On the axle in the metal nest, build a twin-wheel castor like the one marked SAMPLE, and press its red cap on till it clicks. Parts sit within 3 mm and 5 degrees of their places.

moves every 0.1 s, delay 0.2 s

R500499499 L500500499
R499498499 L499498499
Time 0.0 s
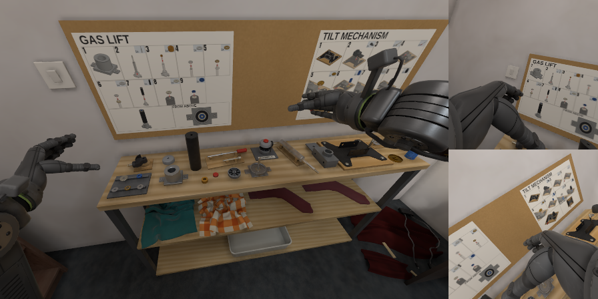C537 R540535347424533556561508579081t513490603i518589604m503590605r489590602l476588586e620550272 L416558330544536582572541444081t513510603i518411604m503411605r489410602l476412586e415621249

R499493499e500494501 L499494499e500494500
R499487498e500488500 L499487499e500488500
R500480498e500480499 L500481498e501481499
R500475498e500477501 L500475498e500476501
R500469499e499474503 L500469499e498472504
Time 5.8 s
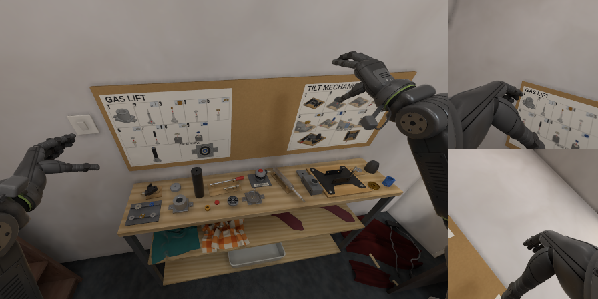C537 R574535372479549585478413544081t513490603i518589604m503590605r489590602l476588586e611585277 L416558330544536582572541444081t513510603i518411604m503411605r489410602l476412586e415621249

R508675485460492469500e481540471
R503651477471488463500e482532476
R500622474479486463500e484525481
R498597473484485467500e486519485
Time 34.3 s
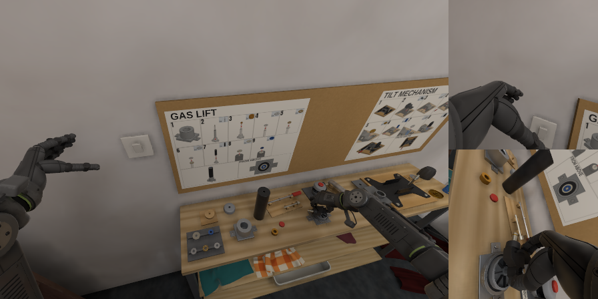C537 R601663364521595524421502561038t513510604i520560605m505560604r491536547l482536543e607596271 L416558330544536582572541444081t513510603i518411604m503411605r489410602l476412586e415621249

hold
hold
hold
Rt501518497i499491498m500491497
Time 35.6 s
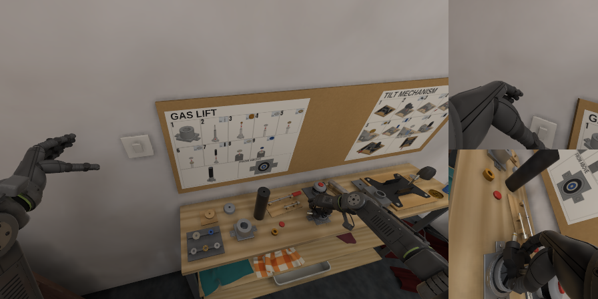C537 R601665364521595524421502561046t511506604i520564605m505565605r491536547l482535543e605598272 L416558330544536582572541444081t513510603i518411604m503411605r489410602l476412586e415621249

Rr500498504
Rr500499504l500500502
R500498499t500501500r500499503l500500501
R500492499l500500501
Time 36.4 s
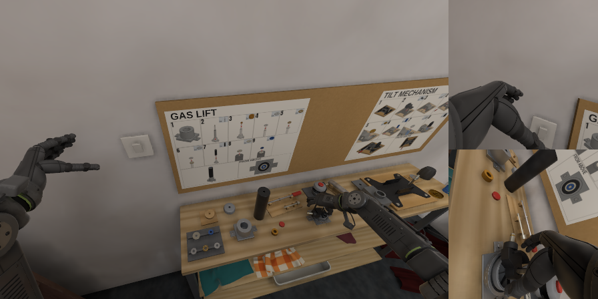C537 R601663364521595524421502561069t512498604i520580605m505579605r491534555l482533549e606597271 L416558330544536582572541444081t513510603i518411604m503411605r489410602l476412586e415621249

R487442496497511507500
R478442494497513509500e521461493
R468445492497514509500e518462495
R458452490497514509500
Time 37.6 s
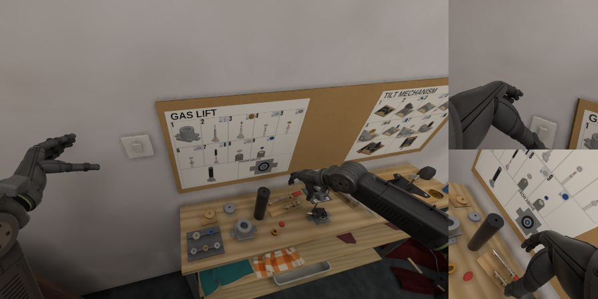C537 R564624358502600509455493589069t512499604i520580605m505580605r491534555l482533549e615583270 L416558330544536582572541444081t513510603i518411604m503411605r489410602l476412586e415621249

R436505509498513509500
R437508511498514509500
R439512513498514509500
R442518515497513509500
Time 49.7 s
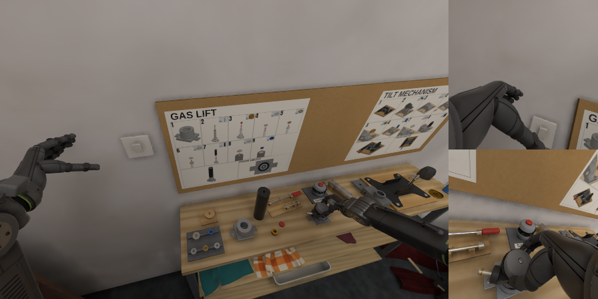C537 R604660361472595515547500588048t512511604i520571605m505571605r492535547l481535543e616579270 L416558330544536582572541444081t513510603i518411604m503411605r489410602l476412586e415621249

hold
Rt501512499i499494500m501494499
Rt500499500i500499500m500499500
Ri500501500m500501500
Rt500499500i500502500m500502500
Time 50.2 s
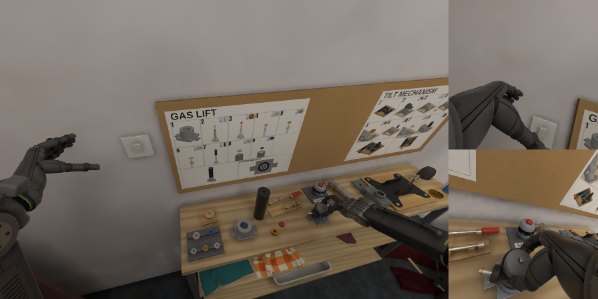C537 R604660362472595515547500588049t512509604i520571605m505571605r492535547l481535543e616580271 L416558330544536582572541444081t513510603i518411604m503411605r489410602l476412586e415621249

Rt500499500i500503500m500502500
Rt500498500i500503500m500503500
Rt500491500i500508500m500508500r500499503l500499503
Rt501492500i500506500m500506500
Ri500502500m500503500r500498504l501498505
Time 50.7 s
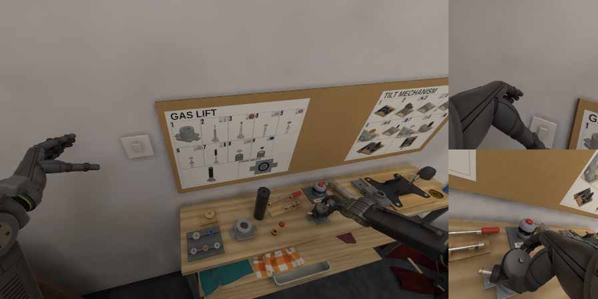C537 R604661361472595515547500588055t512507604i520575605m505574605r492535547l481535543e616580270 L416558330544536582572541444081t513510603i518411604m503411605r489410602l476412586e415621249

Rr500500505l500500503
R499495499r500500504l500500502
R499487499l500500501
R498478498r500500502l501499502
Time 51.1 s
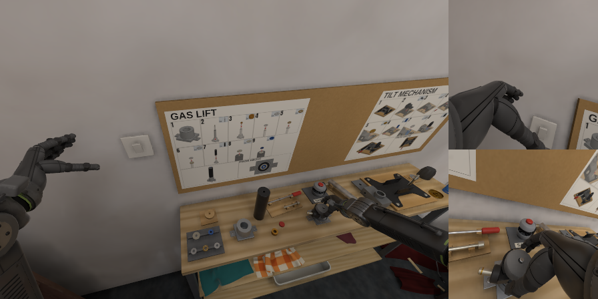C537 R604660361472595515547500588067t512500604i520579606m505579605r492534553l482534548e616580270 L416558330544536582572541444081t513510603i518411604m503411605r489410602l476412586e415621249

R497469498
R494469497
R491476497
R491486497
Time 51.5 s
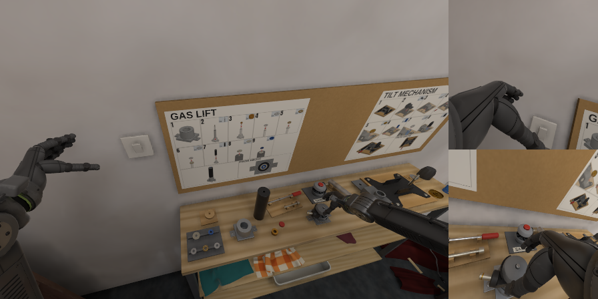C537 R604653361472595515547500588067t513500604i520578606m505579605r492534556l482533550e617575270 L416558330544536582572541444081t513510603i518411604m503411605r489410602l476412586e415621249

R494493498
hold
hold
hold
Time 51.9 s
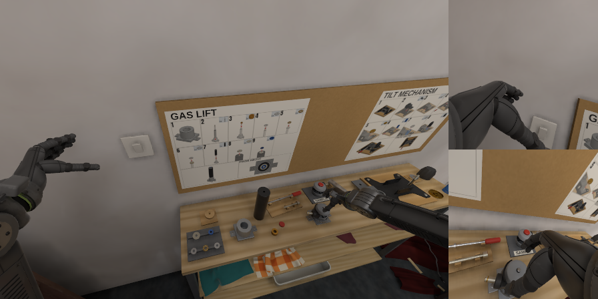C537 R601648361472595515547500588067t513500604i520578606m505579605r492534556l482533550e619570270 L416558330544536582572541444081t513510603i518411604m503411605r489410602l476412586e415621249

Ri500501500m500499500
Rt500498500i498503500m499488498
Rt500494500i496507500m499472487
Rt500492499i494508498m500463468
Rt500493499i495506498m501473464
Rm501487475
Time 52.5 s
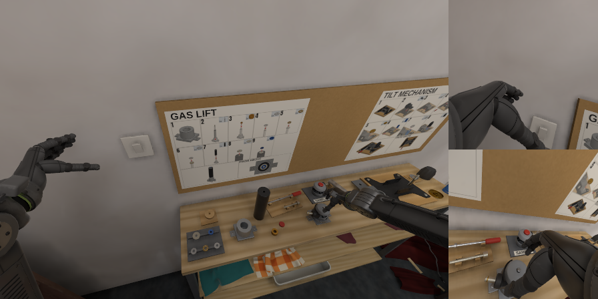C537 R601648361472595515547500588065t512497604i518583606m504565602r492534556l482533550e619570270 L416558330544536582572541444081t513510603i518411604m503411605r489410602l476412586e415621249

hold
Rt500499500m500499494
hold
R497499498500498499500t500505501i499495499
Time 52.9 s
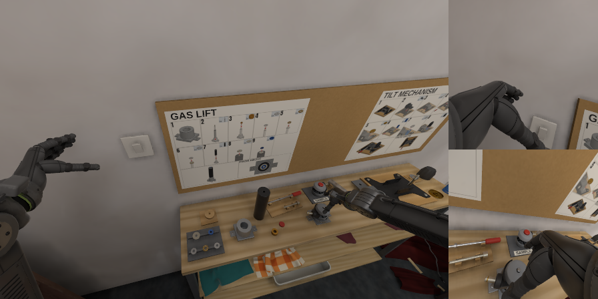C537 R601648361472595515547500588059t512490603i513585605m505537566r492534556l482533550e619570270 L416558330544536582572541444081t513510603i518411604m503411605r489410602l476412586e415621249

R492500498500496498500t501509500i500489492
R485502496500492497500t500512496i500488490
R477504495500487496500t500510494i500490488
R471506494500483494500i501490493
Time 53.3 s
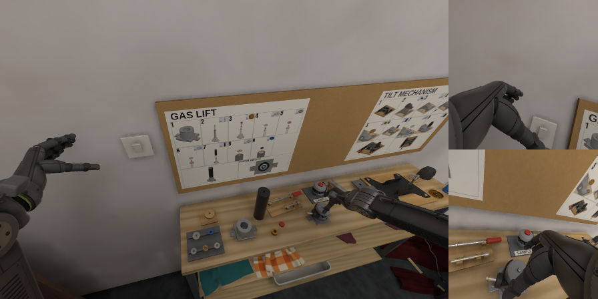C537 R601648361473595514545500589052t513493604i512578604m505537562r492534556l482533550e619570270 L416558330544536582572541444081t513510603i518411604m503411605r489410602l476412586e415621249

R466507493500481493500t499500493i501492496
R463508492500480492500i500498499
R463507492500480492500t499501489i500498499
R463508491500479492500t500508493
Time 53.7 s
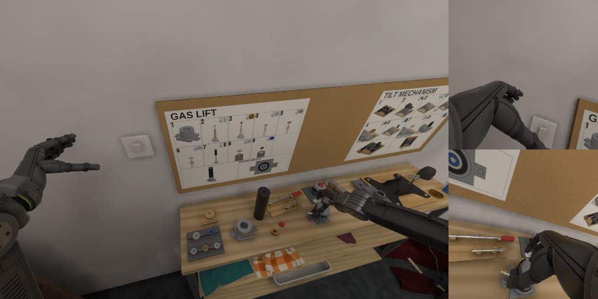C537 R592651359477597509528497596032t514507603i513565592m505537562r492534556l482533550e618573270 L416558330544536582572541444081t513510603i518411604m503411605r489410602l476412586e415621249

R463507492500479493500t500503500
R463509492499479493500t500504501i501494499m500499499r500500498l500500499
R464509492499480493500t500501498i500500501m500499500r499500500l500500501
R464510492499480492500t501505497i500501501l500500501
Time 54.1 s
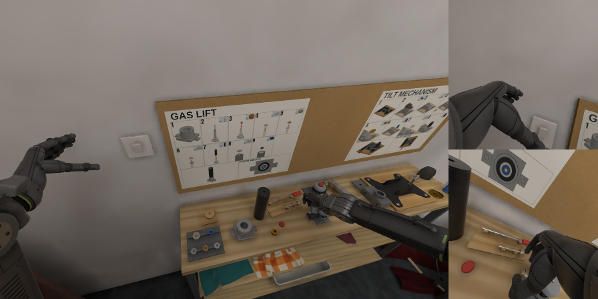C537 R577654356486599504499496600027t513511594i514563591m505537562r492534556l482533550e616578272 L416558330544536582572541444081t513510603i518411604m503411605r489410602l476412586e415621249

R465511492500480492500t500499500i500499500l500500501
R469514493500481493500t500506498i501492497m500500498r500500498l500500498
R474518494500484495500t500501499i500501500m500501500r501500500l501500500
R483519495500489496500t500502499m500500501
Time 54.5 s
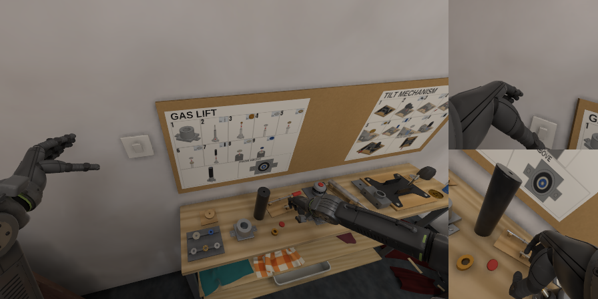C537 R567658354494600501477498597023t514514592i514562592m505536562r491534556l482533550e613583274 L416558330544536582572541444081t513510603i518411604m503411605r489410602l476412586e415621249

R491518497r500500501l500500501
R497514498
R499508499
R500503499500500500500t500500499
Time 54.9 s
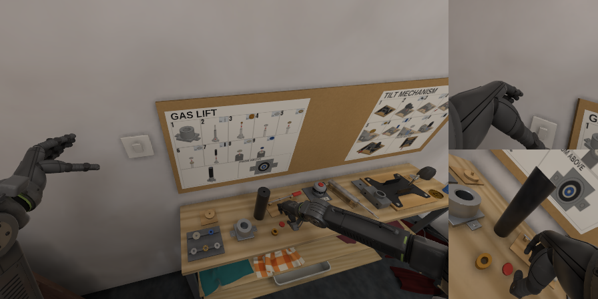C537 R560665352500600500462500593021t513516591i514562592m505536563r492534556l482533550e609589277 L416558330544536582572541444081t513510603i518411604m503411605r489410602l476412586e415621249

hold
hold
hold
hold
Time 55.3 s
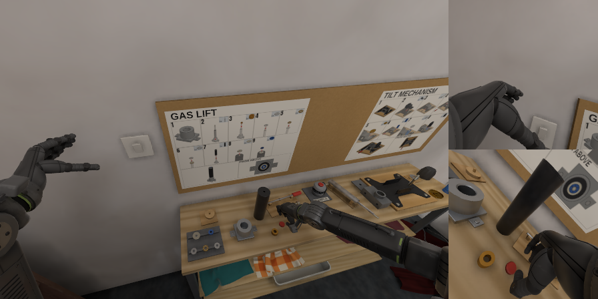C537 R560667352500600500462500593021t513516590i514562592m505536563r491534556l482533550e609589277 L416558330544536582572541444081t513510603i518411604m503411605r489410602l476412586e415621249

hold
hold
R500499499
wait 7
R500507499
R501515499
R500522499
R500523499
R500520499
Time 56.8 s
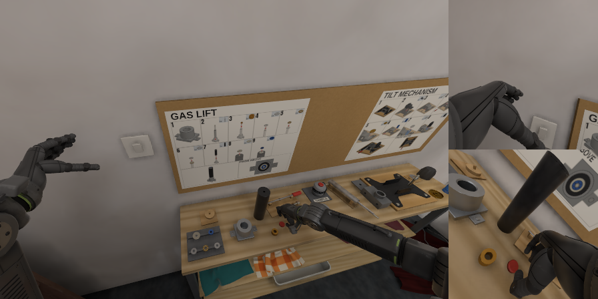C537 R560670352500600500462500593021t513516590i514563592m505536563r491534556l482533550e608591277 L416558330544536582572541444081t513510603i518411604m503411605r489410602l476412586e415621249

R500515499
R499509499
hold
hold
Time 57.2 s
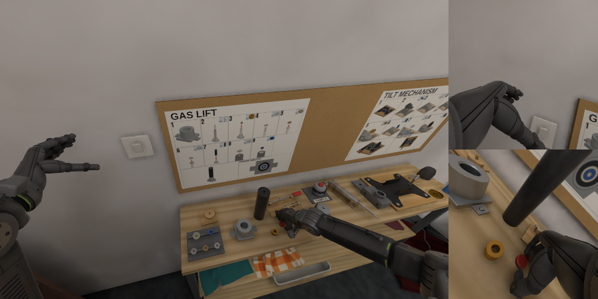C537 R560677352500600500462500593021t513516590i514562591m505536563r491534556l482533550e605595277 L416558330544536582572541444081t513510603i518411604m503411605r489410602l476412586e415621249

R500501499
hold
Rt501502500i500498501
Rt501505500i501496501
hold
Ri500496501
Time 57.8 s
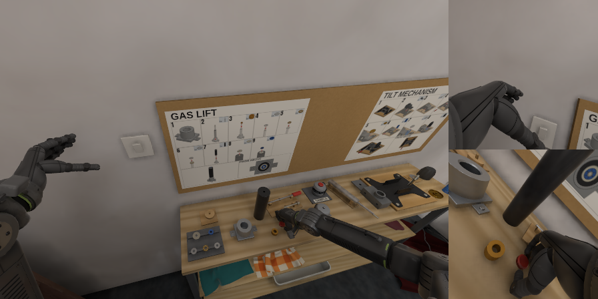C537 R560677353500600500462499593020t514517590i514561591m505536563r491534556l482533550e605595277 L416558330544536582572541444081t513510603i518411604m503411605r489410602l476412586e415621249

Rt500502501i500496501
Ri500496501
Rt500502500i500496501
Rt500501500i500500501
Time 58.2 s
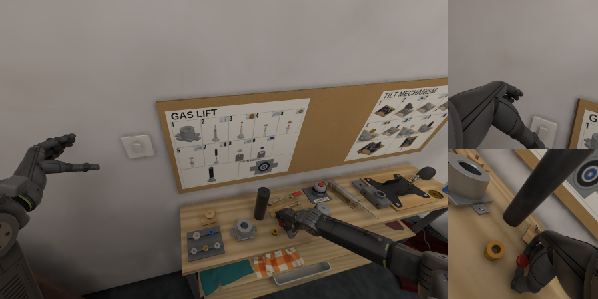C537 R560677353500600500462499593013t514521590i514557591m505536563r491534556l482533550e605595277 L416558330544536582572541444081t513510603i518411604m503411605r489410602l476412586e415621249

Rt500502499i500498499m500500499r500500499l500500499
Rt500505498i501495498m500500497r500500498l500500498
Rt500507497i501492497r500500497l501500498
Rt501506498i501493498m500500497l501501498
Rt501508498i501492498m500500497r500500498l501501498
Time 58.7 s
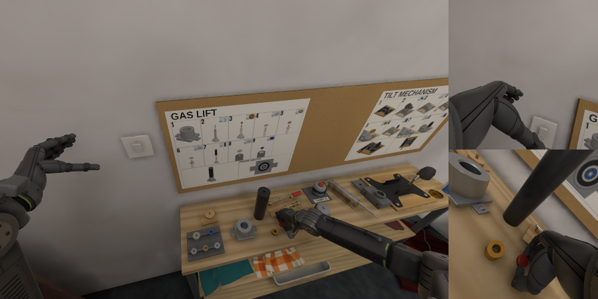C537 R560677353500600500462500593011t514523590i515555590m505536561r491534554l482533549e605595277 L416558330544536582572541444081t513510603i518411604m503411605r489410602l476412586e415621249

Rr500500498
R500500499m500500497r500500498l500500498
R500497499r500500498
R500493499
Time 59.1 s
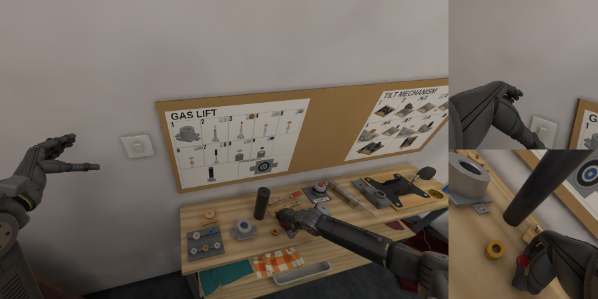C537 R560677353500600500462500593010t514523590i515554591m505536557r492534552l482534547e605595277 L416558330544536582572541444081t513510603i518411604m503411605r489410602l476412586e415621249

R500490499m500500498r500500498l500500498
R500486499
R501480499499501500500
R504473500498502500500m500501499r500501499l500501499
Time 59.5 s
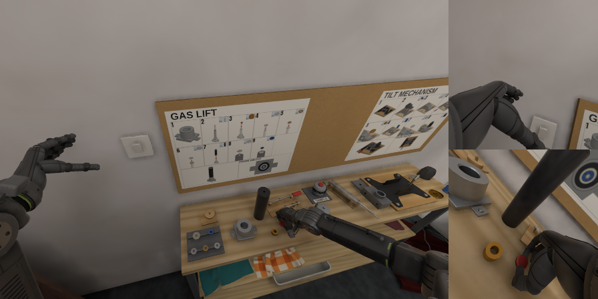C537 R560675352500600500462500593010t514523591i515554591m505536555r492533549l482534544e605594277 L416558330544536582572541444081t513510603i518411604m503411605r489410602l476412586e415621249

R513465502497503499500
R524460505497504499500
R536461508496505499500
R546467510496505499500m500501499r500501499
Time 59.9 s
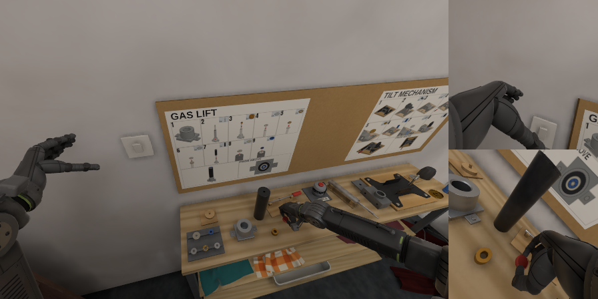C537 R564663353501600497465503594010t514523591i515554591m505537553r492534548l482535543e610586277 L416558330544536582572541444081t513510603i518411604m503411605r489410602l476412586e415621249

R553476511496505499500
R557483512496506499500
R558489512496506498500
R556493512496505498500
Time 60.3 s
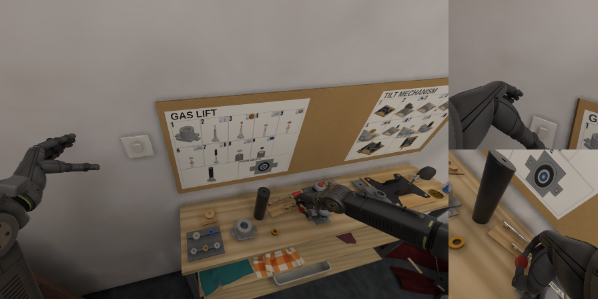C537 R582654357501600492472508596011t514523591i515554591m505538553r492535547l482535543e615576277 L416558330544536582572541444081t513510603i518411604m503411605r489410602l476412586e415621249

R550497510496504498500
R541501508497504499500
R528506505
R516509502
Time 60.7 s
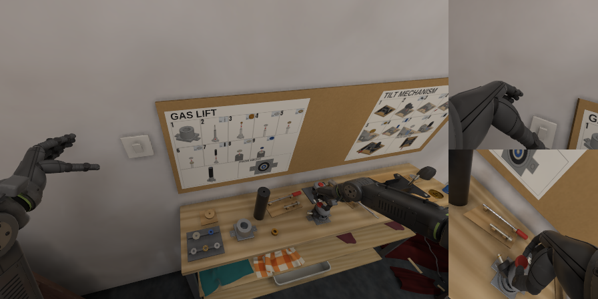C537 R600653361502599487477513597011t514523591i515554591m505538553r492535547l482535543e615575278 L416558330544536582572541444081t513510603i518411604m503411605r489410602l476412586e415621249

R506507500500501499500
hold
hold
hold
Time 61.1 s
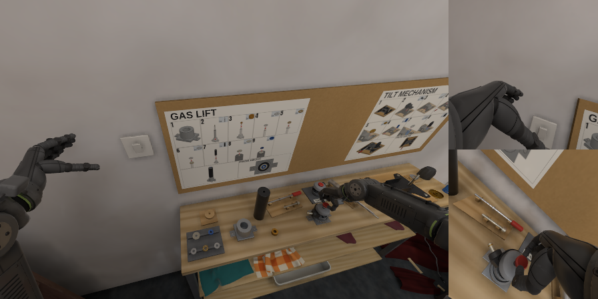C537 R605655362502599486479514597011t514523591i515554591m505538553r492535547l482535543e613577278 L416558330544536582572541444081t513510603i518411604m503411605r489410602l476412586e415621249

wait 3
R499499499
hold
hold
R499500499499500502500
R499501499499500504500
R499502499498500505500
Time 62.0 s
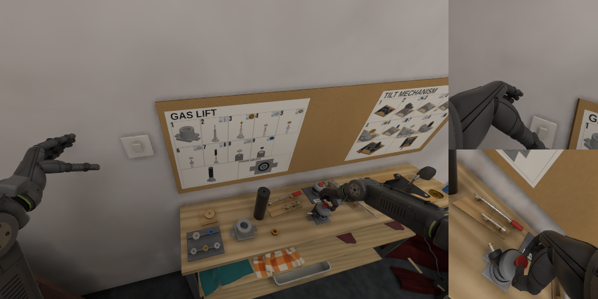C537 R605656362503599486479514597011t514523591i515554591m505538553r492535547l482535543e613577278 L416558330544536582572541444081t513510603i518411604m503411605r489410602l476412586e415621249

R499503499498500505500
R499505499
R499506499
R499506499
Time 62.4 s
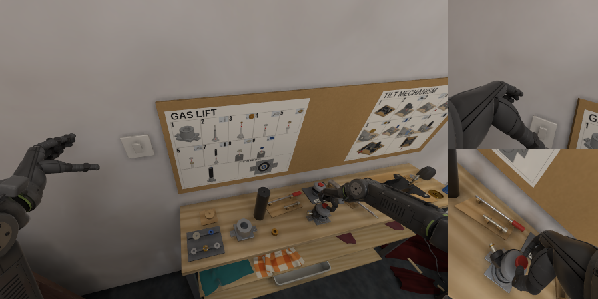C537 R604657362497599484478515597011t514523591i515554591m505538553r492535547l482535543e612579279 L416558330544536582572541444081t513510603i518411604m503411605r489410602l476412586e415621249

R500505499500500500500
R500503499
hold
hold
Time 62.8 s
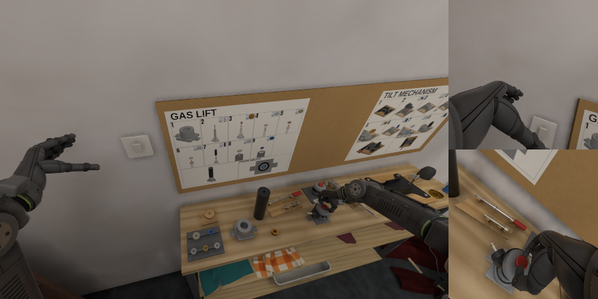C537 R604659362496599484478515596011t514523591i515554591m505538553r492535547l482535543e611581280 L416558330544536582572541444081t513510603i518411604m503411605r489410602l476412586e415621249

R499502499
R499504499
R499506498
R499507498
